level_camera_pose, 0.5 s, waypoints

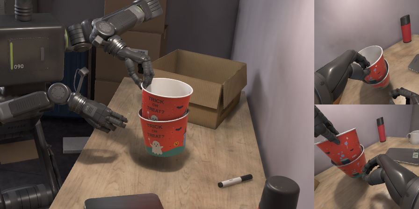R -67 609 1279, 73 55 41, 55 -11 -83, 6, tips 15 37 125, 24 57 125, 6 58 125, -10 40 66, -21 39 60. L -4 479 1298, 31 91 -29, -92 37 17, 0, tips 15 -41 123, 24 -51 125, 6 -50 124, -10 -43 56, -22 -41 51. Camera 1556, 3 39 92, 100 -9 0
R483652570573555541555489417006t500500500i500500500m500500500r500500500l500500500 L499620575531591471408537517000t500500500i500500500m500500500r500500500l500500500

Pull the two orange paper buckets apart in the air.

R483652569581538544540519410006t501500499i499500500m501500501 L499616572530592473407534513000t505473488i495518491m499516489
